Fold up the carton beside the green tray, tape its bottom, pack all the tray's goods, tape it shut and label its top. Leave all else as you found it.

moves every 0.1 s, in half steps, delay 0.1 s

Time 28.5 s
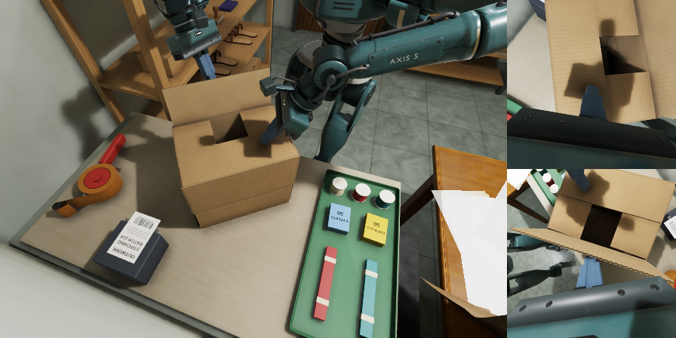C554 R476598376531591473434500425000e454577458 L504614348449586501502501600000e604543343

R520502442500510500500
R518514443500512500500
R519522445500512500500
R517532449498512501500
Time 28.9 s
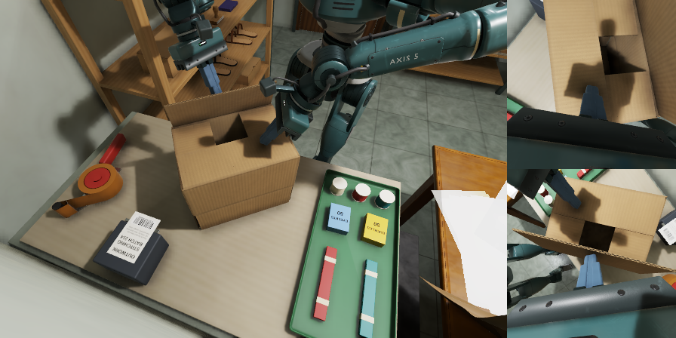C554 R479599365528592473429500429000e460575449 L504614347449586500502501600000e604543343

R517540453498510501500
R513548461500510500500
R511554469502512499500
R508564478503512501500
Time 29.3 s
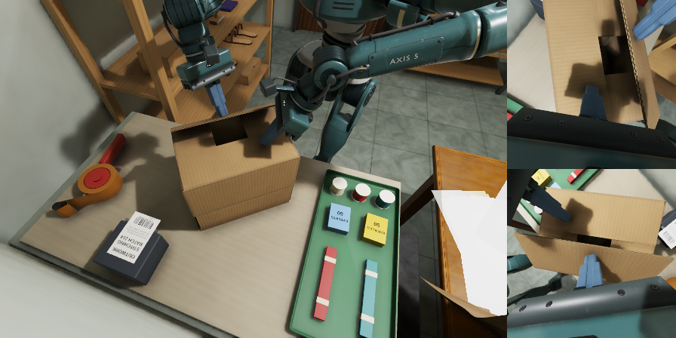C554 R482606357525592471424500435000e465577444 L504614347449586500502501600000e604543343

R503570486501512502500
R501554494
hold
hold
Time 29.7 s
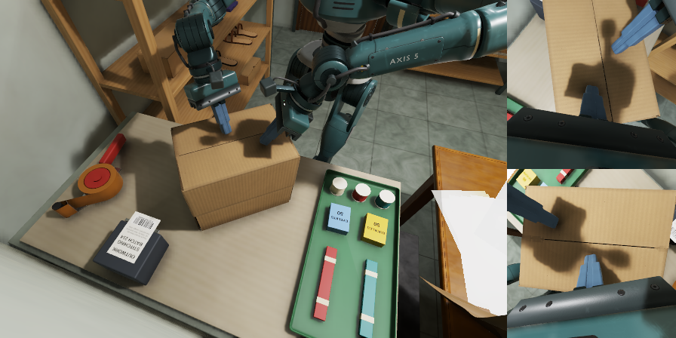C554 R483614355522592469420499440000e466581444 L504614347448586500502501600000e604543343

R499524498
hold
L502518503502500496512
L500508507
L496500512502500499524
L493500514
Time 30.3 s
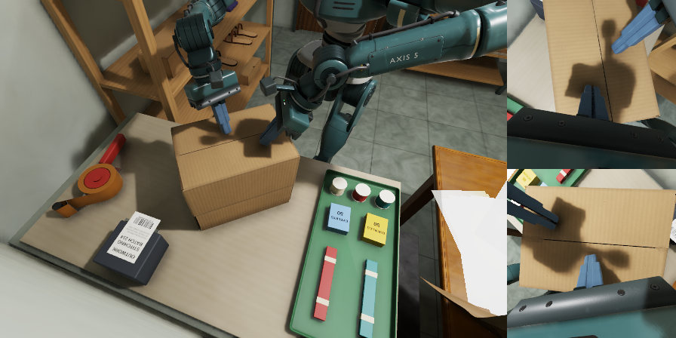C554 R483614354522592469420499440000e466581444 L504614348449586500502501600012e604542343

L493502512500500500520
L494504513501502497500
L494504513501502497517
L493504512502500499500
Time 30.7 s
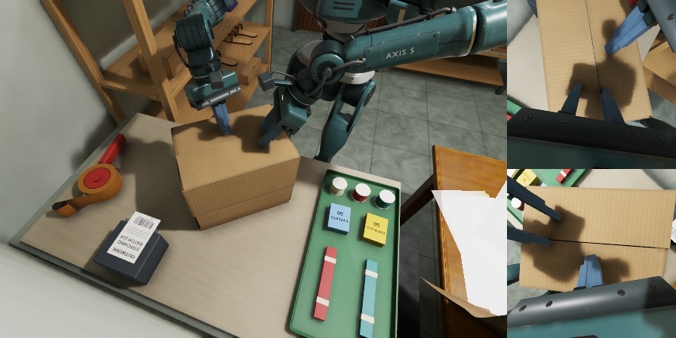C554 R483614354522592469420499440000e466581444 L503613351449586500502501600041e602541344

L492506510502500499516
L492506513
L492508510502500499500
L494518506
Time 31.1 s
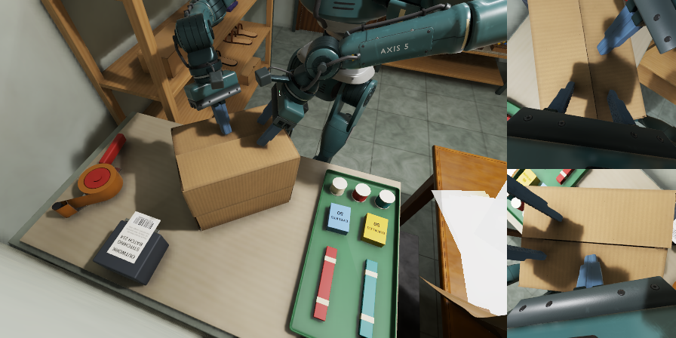C554 R483614354522592468420499440000e466581444 L502613354449586500502501600062e600541344

R497518502504500500530 L498528504
R489488512 L498524501
R480458520501508497540 L499524498502500496500
R461454518491540489540
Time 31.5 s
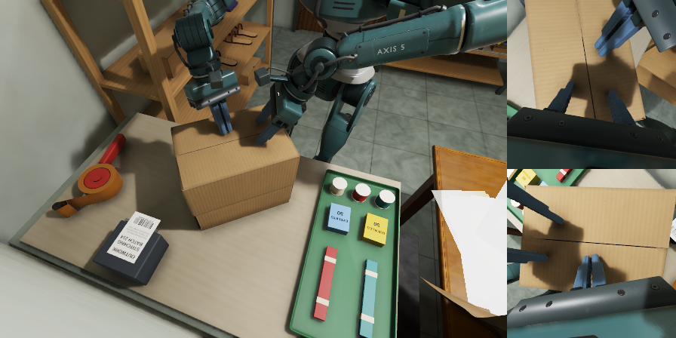C554 R482612356522593470420500440014e464579446 L502614355448586501502500600062e600542344

R445480511483576480540
R439500506482592471533
R443500504481594467500
R447498503482594461500
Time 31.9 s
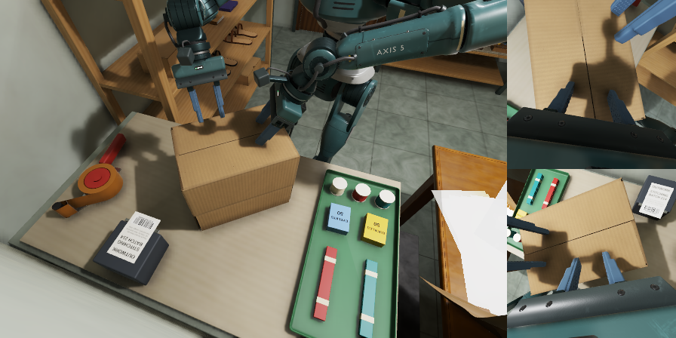C554 R471607359514585449401510489050e457587458 L502614355449586501502500600062e600542344

R450498504483592456500
R449500507486590452500
R448502508487590451500
R446502509488588448500
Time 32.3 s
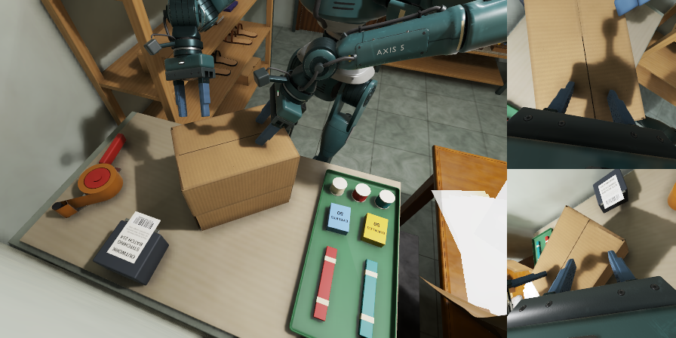C554 R461606360500576435423541548060e457595465 L502614355449586501502500600062e600542344

R443504511489586445500
R441506512490586444500
R442510514494586442500
R445516514495584441500
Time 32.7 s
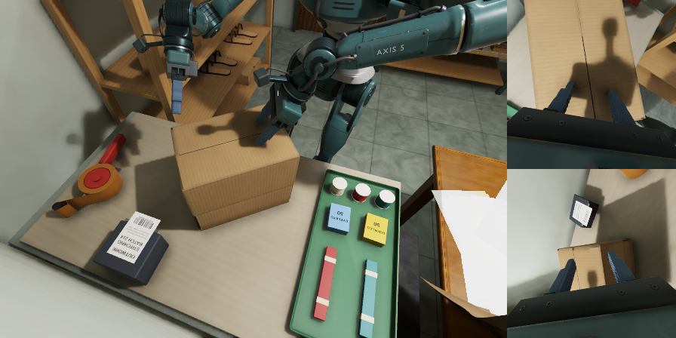C554 R449607363487574434486565575060e461601466 L502614355449586501502500600062e600542344

R449518514497584440500
R455522512500584441500
R460524512501584442500e517500475
R461532513502584441500e514496474
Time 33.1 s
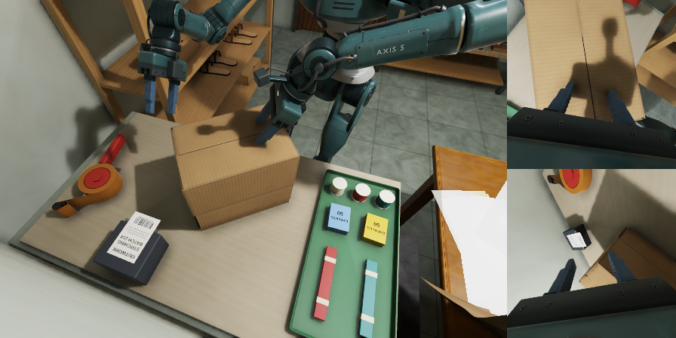C554 R439610367482580442557556560060e465603461 L502614355449586501502500600062e600542344

R461536513505584442500
R465544513510584441500
R465556513514580444500
R459582514514566455500
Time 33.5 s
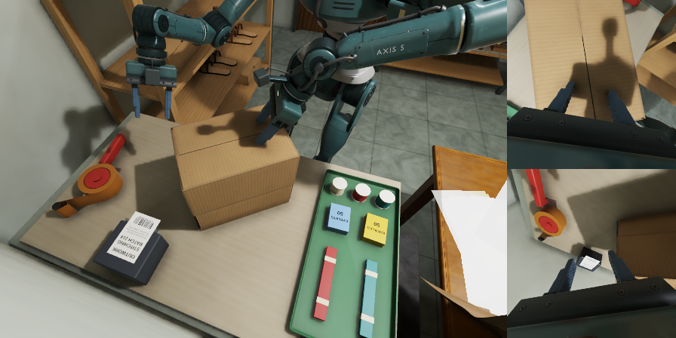C554 R432618370487589457597520512060e468600454 L502614355449586501502500600062e600542344

R453610516511550469500
R450624515506528484500
R455618512
R470576505500500500500
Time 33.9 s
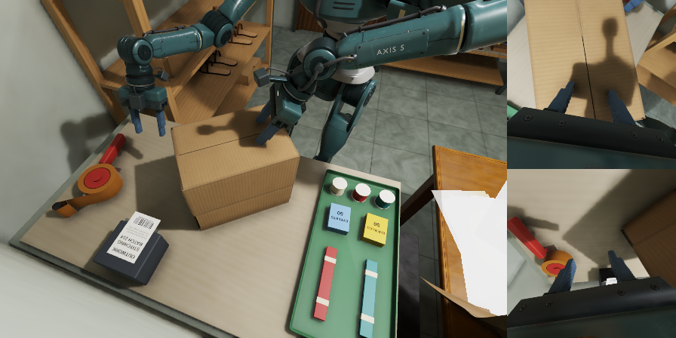C554 R423641373494594466598500482060e469599452 L502614355449586501502500600062e600542344

R487530501
hold
hold
R498502497
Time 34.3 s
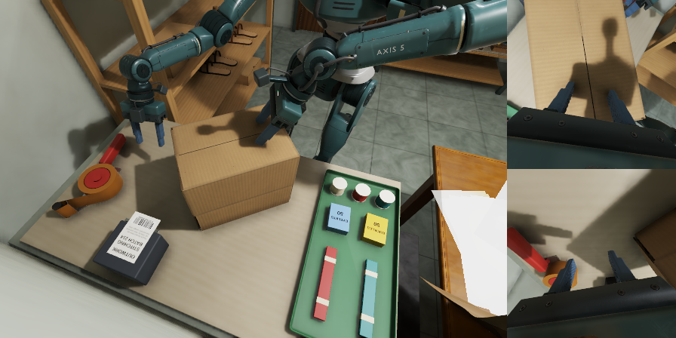C554 R420647374494594466599500483060e469599452 L502614355449586501502500600062e600542344

hold
R499502498
R497502502 L499522498 B500499502
R494504506500502500500 L497522499501502497500 B501499504
R494502509 L494522502 B501499505
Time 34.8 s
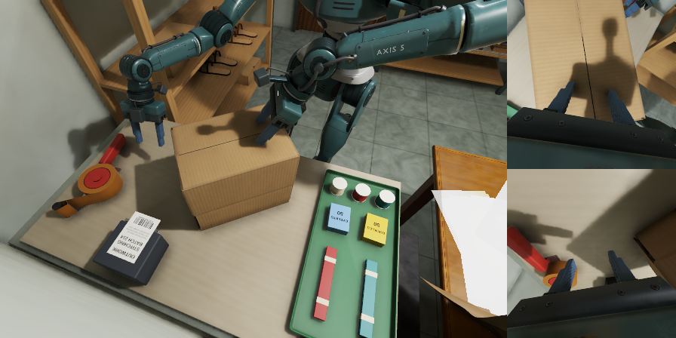C554 R420647374494594466599500483060e468599452 L502614355449586501502500600062e600542344

R494502513500502500500 L492522503501504497500 B501499506
R492504517500504500500 L491522504 B501499508
R490504521 L488522508501504497500 B502498510
R488502522502504499500e492510524 L487522509501504497500 B503497512
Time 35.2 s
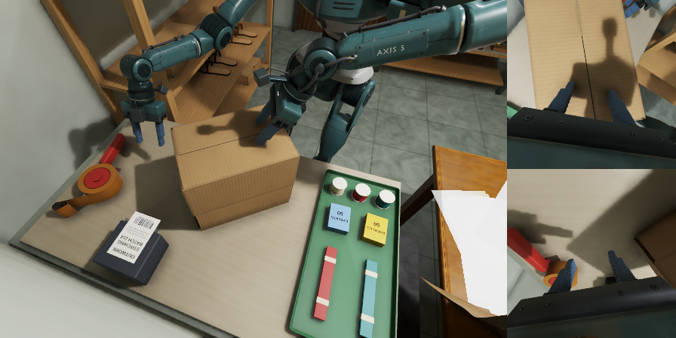C554 R420647374494594466599500483060e467603453 L502614355449586501502500600062e600542344

R489504526502506499500 L486522511500506496500 B503497513
R486504530500506500500 L484522513500506496500 B503497514
R487504532500506500500 L482522512501506497500e472500501 B503497516
R485502536502508499500 L481522515501506497500 B503497518
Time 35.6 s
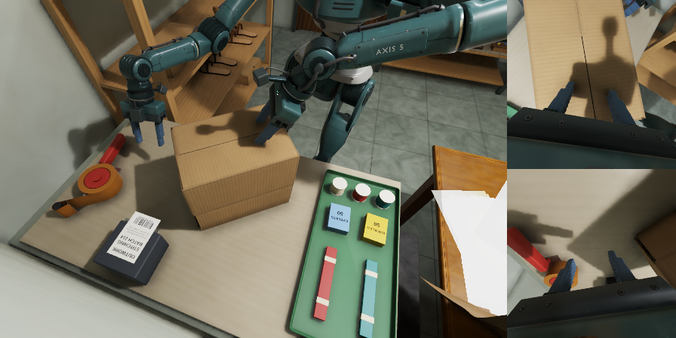C554 R420647375494594466599500483060e465606455 L502614355449586501503500600062e600541346

R484504539502508499500 L479522516501508497500 B504497519
R484502541500508500500 L479522516501508497500 B504496519
R484504541500508500500 L478522517499508498500 B504496520
R483504544500510500500 L476522518499508498500 B504496521
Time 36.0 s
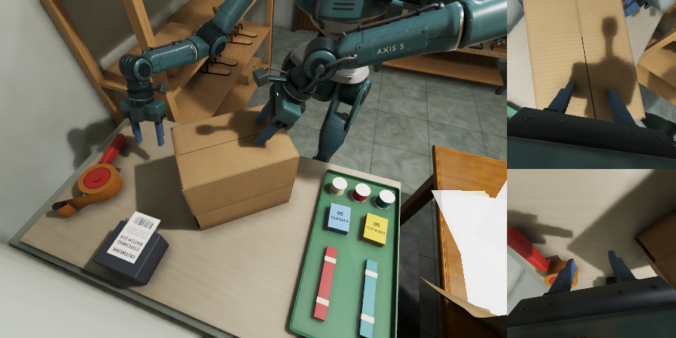C554 R420647375494594466598501483060e462610455 L501614355449586501503500600062e600542348

R483504547499510498500 L475522521501508497500 B505496522
R481502548502508499500 L474522519501510497500 B505495523
R479502549502510499500 L473522520501510497500 B505495524
R480504551500510500500 L471522521499510498500 B505495525
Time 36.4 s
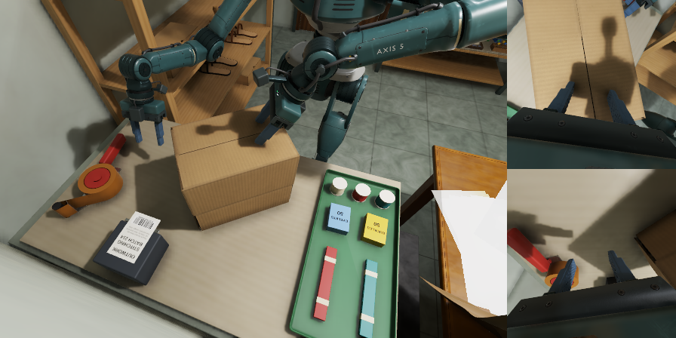C554 R419647375494594466598500482060e459615456 L501614355449586502503500600062e601543350

R482506552500510500500e490516547 L471522521499510498500 B505495525
R480504551502510499500 L471522521501510497500 B505495525
R479502552502510499500 L471522521501510497500e463502502 B505495525
R480502551500510500500 L469522522499510498500e463502502 B505495525
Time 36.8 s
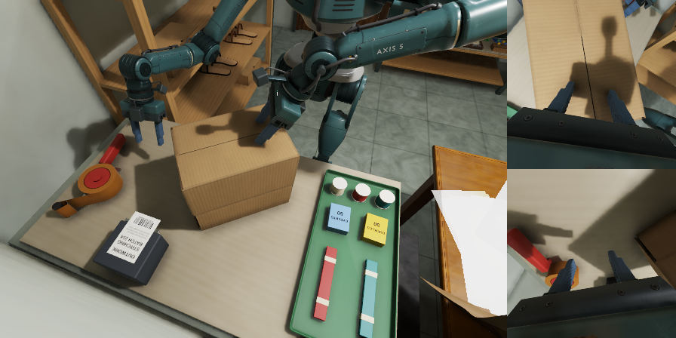C554 R419647375494594466598500482060e455618457 L501614355449586502503500600062e601543352

R482504552500510500500 L470522524499510498500 B505495525
R480504551502510499500 L469522522501510497500 B505496525
R480504551502510499500 L471522521501510497500 B505496524
R480504551500510500500 L471522521499510498500 B505495524
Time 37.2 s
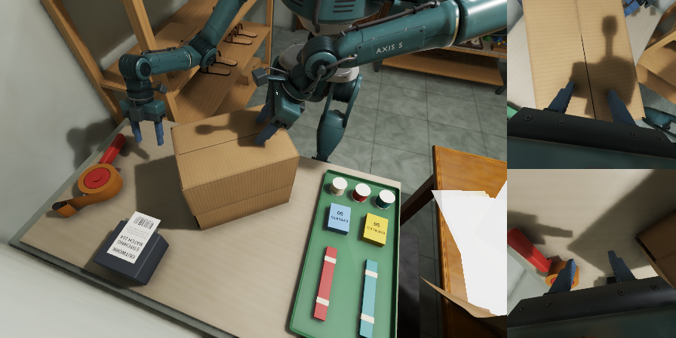C554 R419647375494594466598500482060e452621457 L501614355450586502503500600062e601543354

R482504550500510500500 L473522520499508498500 B505495523
R481504548502510499500 L473522520499508498500 B504495523
R483502544502508499500 L473522520500508500500 B504496522
R485502543500508500500 L474522519500508500500 B504496521
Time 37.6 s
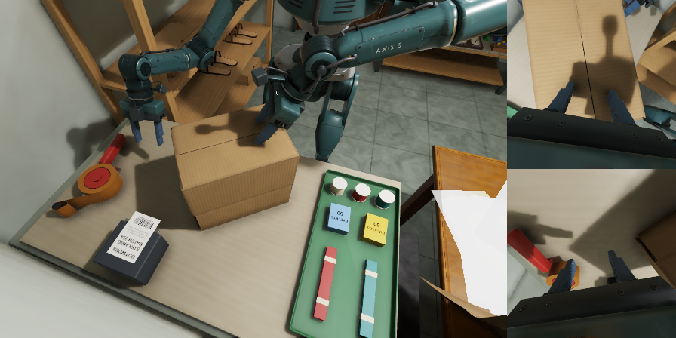C554 R419647376494594466598500482060e450623458 L501614356449586501503500600062e601544357

R484504541500508500500 L474522519499508498500 B504496520
R483504540502508499500e495502537 L475522516501508497500 B504496519
R483504537502508499500e494500535 L476522515501508497500 B504497518
R486502533500506500500 L478522514499506498500 B504497517
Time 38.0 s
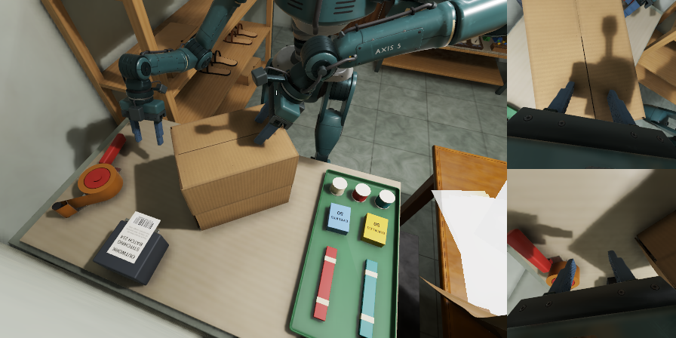C554 R419647376493594466598500482060e447623459 L501614356449586502503500600061e601545358

R489502531500506500500 L483522514499506498500e477502501 B503497516
R490502528500506500500 L484522513501506497500 B502497514
R490504525 L485522510501504497500 B502498512
R490502521500504500500 L488522510499504498500 B502498511
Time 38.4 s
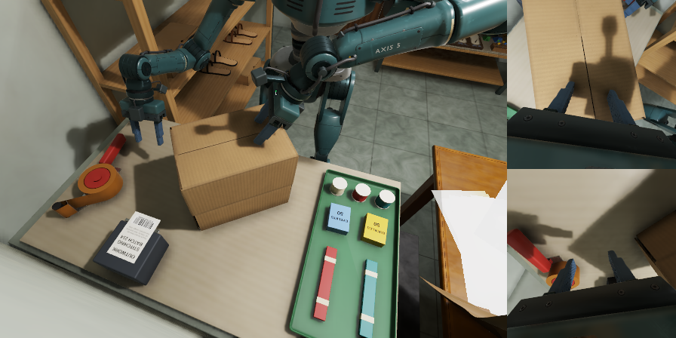C554 R419647376493594466598500482060e446624459 L501614356449586502503500600061e601545360

R492504517502504499500e509506511 L488522508499504498500 B502498510
R493502514502504499500 L492522505 B502498508
R496502512 L493522504501502497500 B502499506
R495502508500502500500 L494522502 B501499504
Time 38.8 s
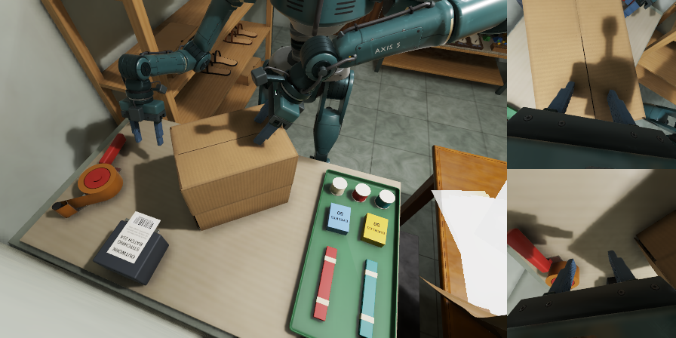C554 R419647375494594466598500482060e447625458 L501614356449586502503500600061e601545360

B500499503
R498504501
hold
R499502498
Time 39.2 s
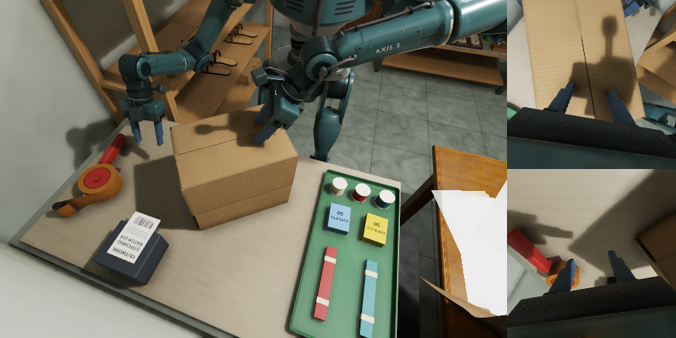C554 R419647376494594466598500482060e447625458 L501614356449586502503500600061e601546360

hold
hold
L499502498500500500500
R493502497
R475498495499502503500e501500490
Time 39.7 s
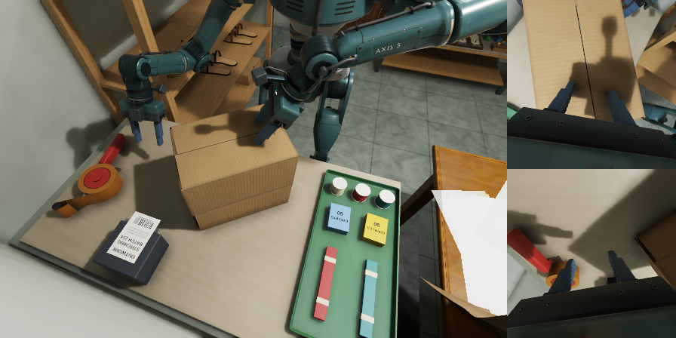C554 R418647375494594466598500482060e446625458 L500613355449586502503500600062e601546360

R447492492499504506500e501498476
R418490491497506507500e501496461
R397492493498506508500e499492451
R391498497e499488439
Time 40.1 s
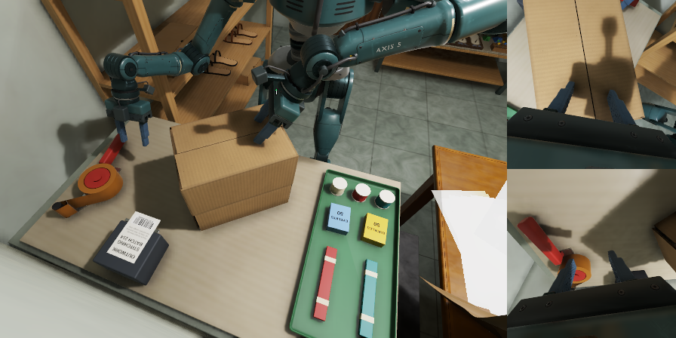C554 R403645374488593465598504478060e446624451 L500613355449586502503500600062e601545360

R397504500501502502500e500484433
R414514503502500499500e500482433
R436520501502496496500e501480440
R460524497501492494500e502480448
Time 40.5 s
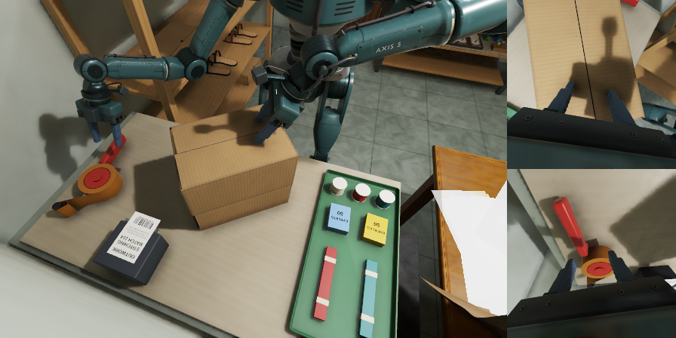C554 R385647374490593466598503479060e446620437 L500613355449586502503500600062e601545360

R478522495501492494500e503482460
R491516497502494496500e504488473
R496508498
hold
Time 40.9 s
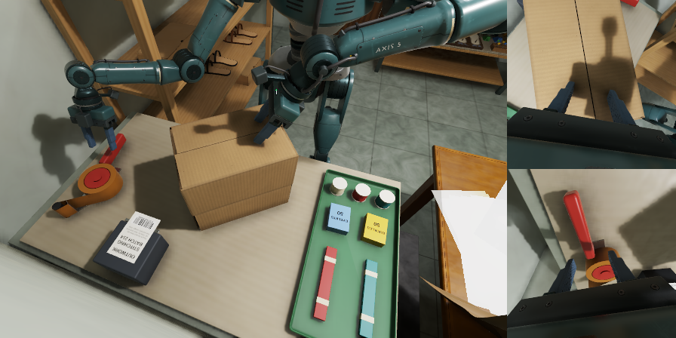C554 R382651373495594466599500484060e446617431 L500613355449586502503500600062e601545360

hold
R497522492 L499512498
R493542485 L499518498
R491552482
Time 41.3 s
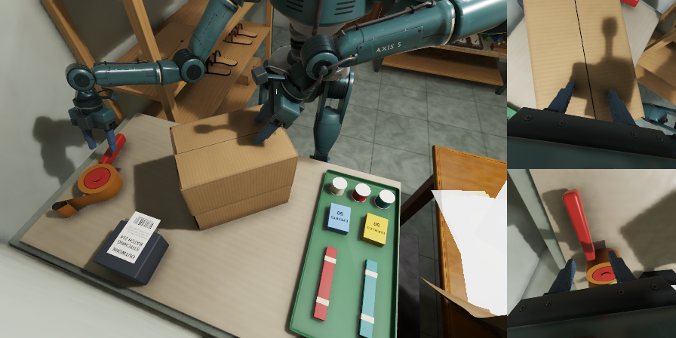C554 R381655372494594466599500484060e446617430 L500614355449586502503500600061e601546360

R491550482500502500500
R491552482
R492548484
R496530491
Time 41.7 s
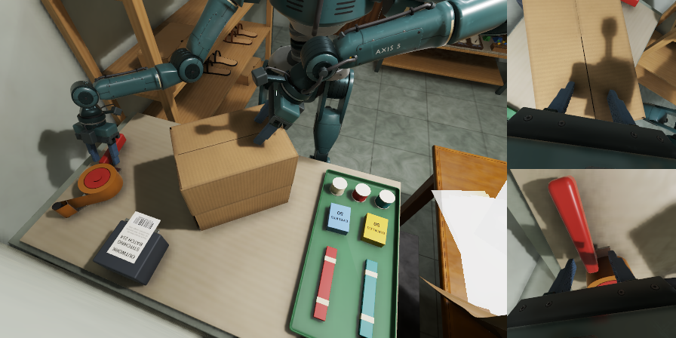C554 R379665368494594466599500483060e445615428 L500614355449586502503500600061e601546360

R498512497
hold
R500500500500500500460
R500500500500500500460
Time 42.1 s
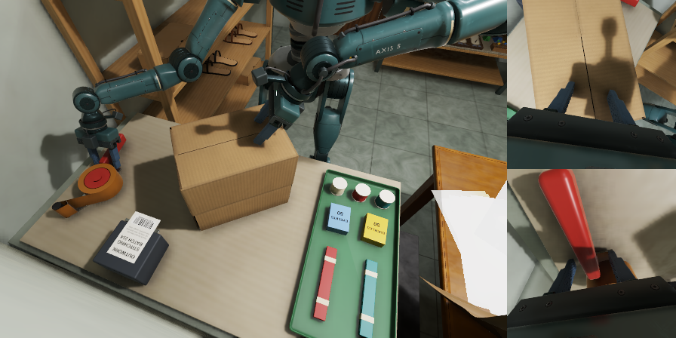C554 R379666368494594466599500483056e445615428 L500614355449586502503500600061e601546360

R500502500500500500460
R499502498500500500460
R499502498500500500462
hold
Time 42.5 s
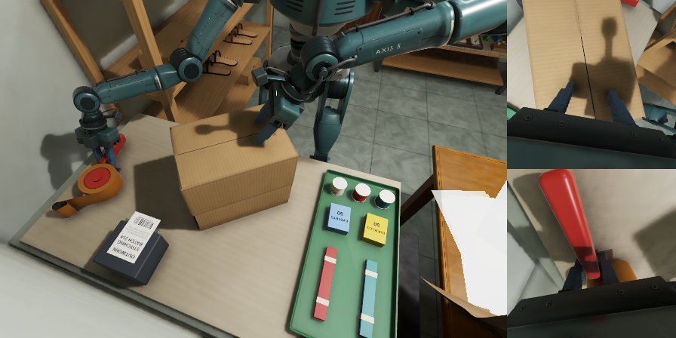C554 R379666368494594466599500483022e445615428 L500614355449586502503500600061e601546360

hold
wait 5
R497504499
hold
hold
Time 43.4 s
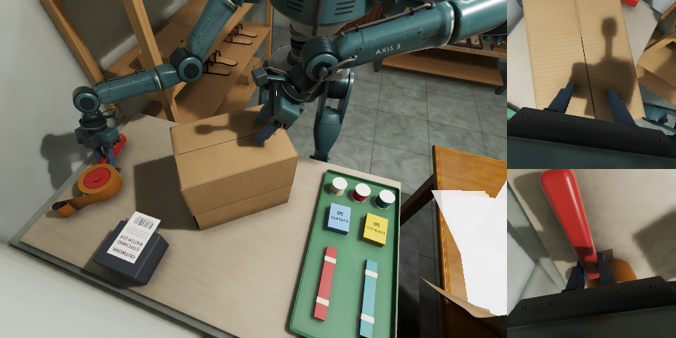C554 R379666368494594466599500483022e445615428 L500614355448586502503500600061e601546360

R515460490500498500500
R536418479500496500500
R565406460498490501500
R590420451497486499500
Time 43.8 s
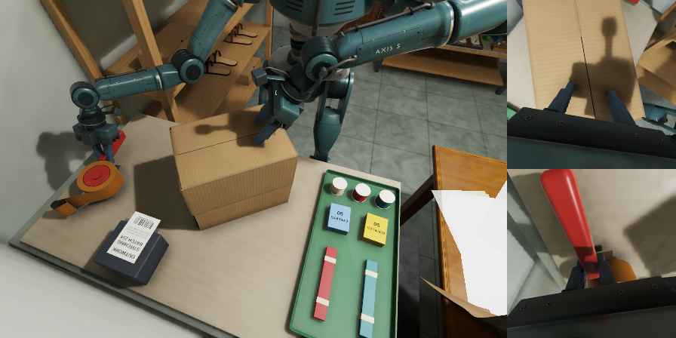C554 R384656366494594467599501485022e449617426 L500614355449586502503500600061e601546360

R603432445497486499500
R597438447497488499500
R563460464497490499500e522504483
R524482485e505500497
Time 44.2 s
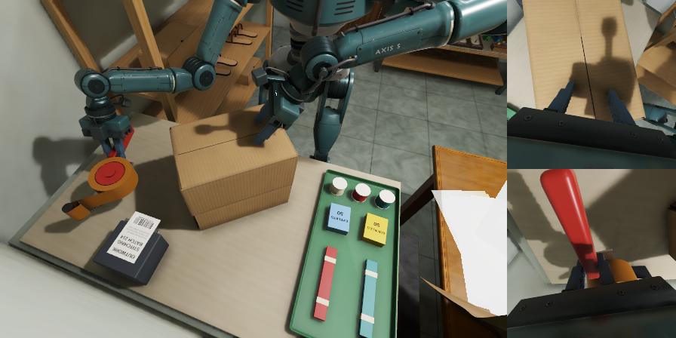C554 R404643355497594467600501495022e457619421 L500614355449586502503500600061e601546360

Re498500501
hold
R499496498
hold
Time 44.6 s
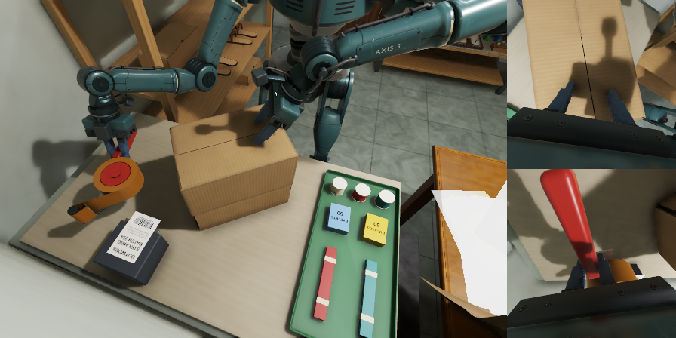C554 R405643355498594466600501496022e457619421 L500614355449586502503500600061e601546360

R499496498
R499496498
R499496498
R499496498496500498500
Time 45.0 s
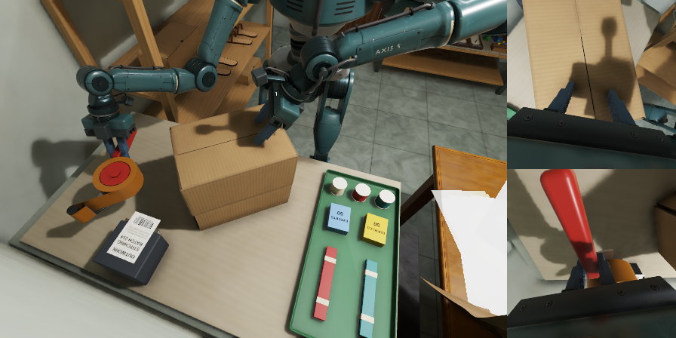C554 R405642355498594466600501496022e457619421 L500614355449586502503500600061e601546360

hold
hold
hold
L500514496 B499501499
L497514492 B497502498
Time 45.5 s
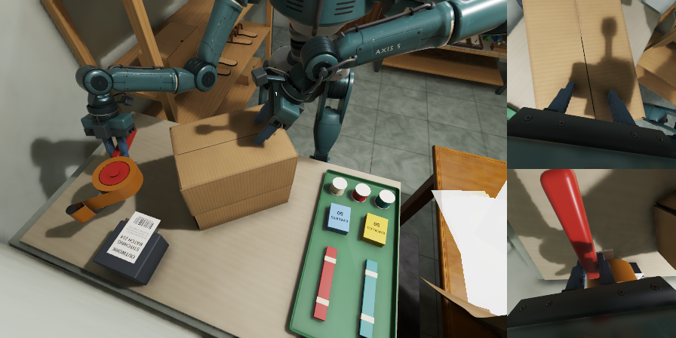C554 R405642355499594466600500496022e457619421 L500614355449586502503500600061e601546360

L497514488 B496503497
L496514486501498497500 B494503496
L496514483 B493504495
L495512482500498500500 B492505495
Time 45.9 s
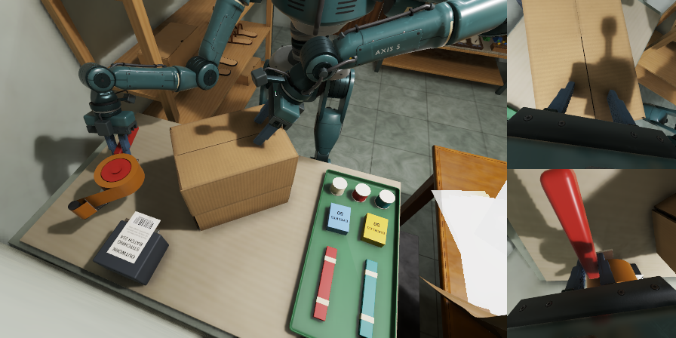C554 R406642359498594466600500495022e458619424 L500614355449586502503500600061e601547362

L494512480500496500500 B491506494
L494512476 B490507493
L494514476499496498500 B489507492
L494514473499496498500 B488508492
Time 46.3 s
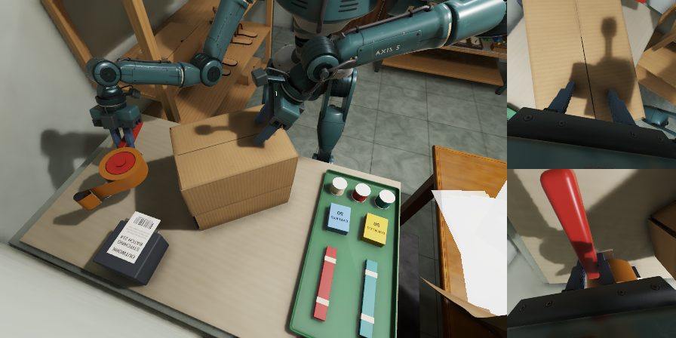C554 R407642365497594466600500493022e461619429 L500614355449586502503500600061e601548364

L495514470501496497500 B487508491
L494514468501496497500e484506501 B487508491
L494512468499496498500 B486509491
L494512468499496498500 B486509490
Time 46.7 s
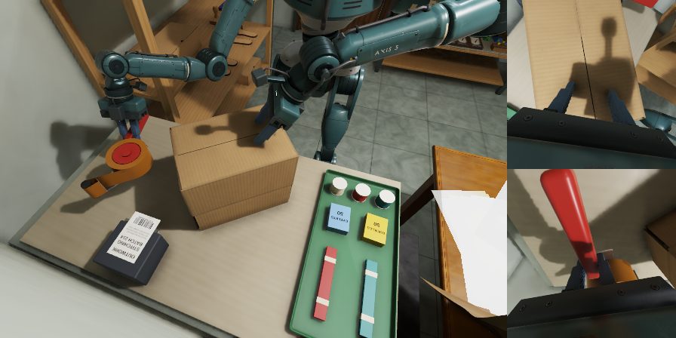C554 R410642373497594466600500490022e465619436 L500614355449586502503500600061e601549367

L495514467502496499500 B486509490
L495514467501496497500 B486509490
L495514467501496497500 B486510490
L495514467499496498500 B486509490
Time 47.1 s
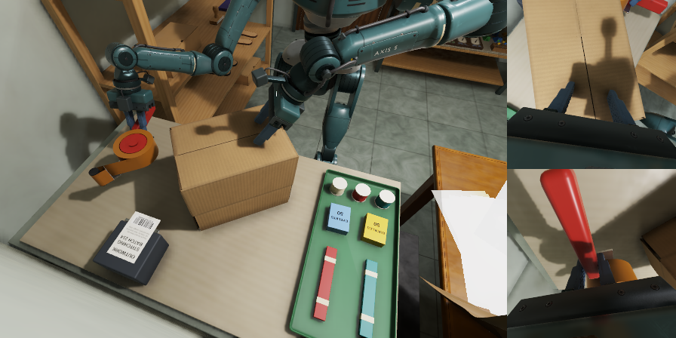C554 R412642383496594466599500487022e469619444 L500614355449586502503500600061e601552371

L497514469501496497500 B486509491
L498514471501496497500 B487508491
L497514473501496497500 B488508492
L498514475501496497500 B489507492
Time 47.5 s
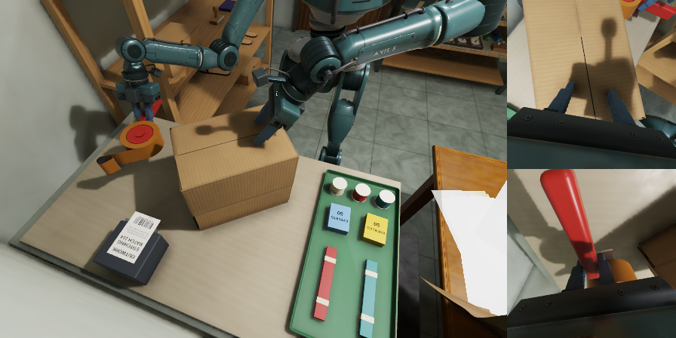C554 R415642391495594466599500484022e474619451 L500614355448585502503500600061e601554375

L499514477501496497500 B489507493
L500514478 B490506493
R502498499 L501514480501498497500 B492506494
L501514483501498497500 B493505495
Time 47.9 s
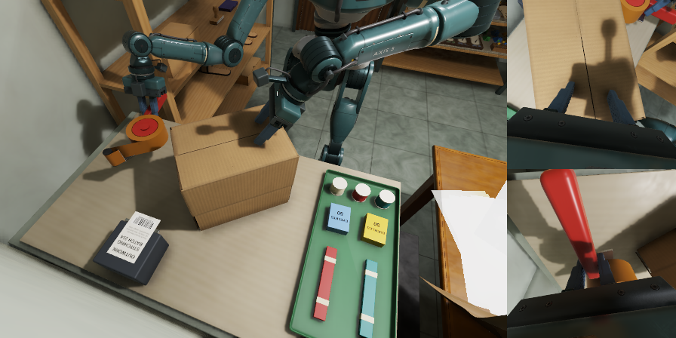C554 R417642397494594466598500482022e477619456 L501614355448585502503500600061e600556377

L503514486501498497500 B494504496
L505514490 B495503497
L505514492 B497502498
hold
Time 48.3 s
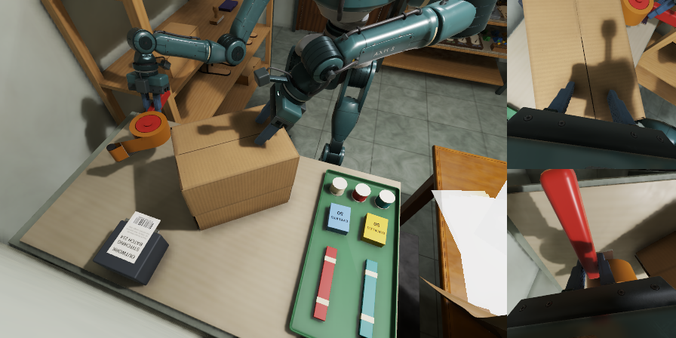C554 R418642400494594466598500481022e479619458 L501614355448585502503500600061e600557379

L503514498
hold
hold
L506514498
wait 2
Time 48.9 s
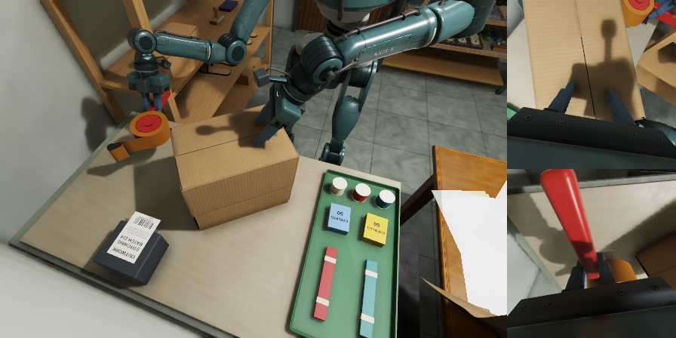C554 R418642400494594466598500481022e479619458 L501614355448585502503500600061e600557379

R508450478 L500508500500500500500
R513402458497496502500 L500516500
R516376444492470510500 L502516499
R514388448488442518500
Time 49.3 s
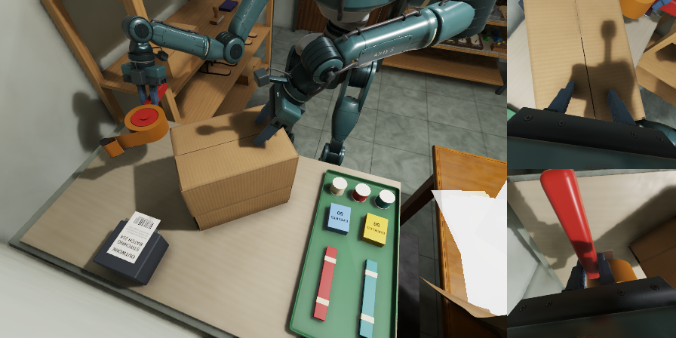C554 R421626393494593464599503490022e476612452 L501614355447585502503500600061e600557379

R510406453480424525500
R512424459476418530500
R512434459477416534500
R512438456476416540500
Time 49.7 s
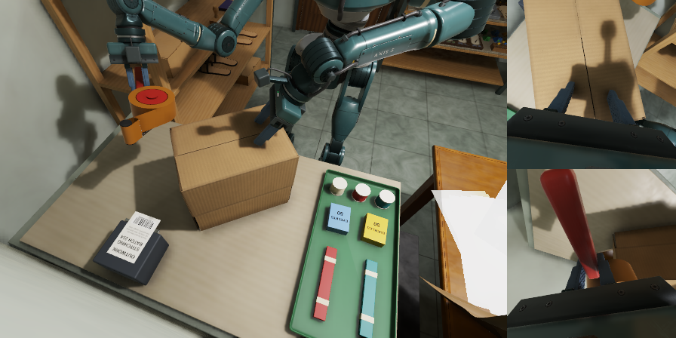C554 R423609384501586450586526545022e470605450 L500614355447585502503500600061e600557379

R513436451473418543500
R516436447472420545500
R516436444471422547500
R518442443469424551500
